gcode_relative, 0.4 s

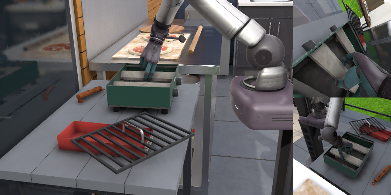R 446 -314 910, 32 -19 -93, 12 98 -16, 51, tips 15 12 124, 24 78 126, 6 78 125, -10 43 56, -22 41 51. Base. Camera 372 1033 1345, 6 -93 -37, -100 -5 -4

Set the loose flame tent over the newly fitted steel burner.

G91 G1 X-0.1 Y-0.5 Z-3.2 A5.5 B-1.3 C-0.2 S35.7
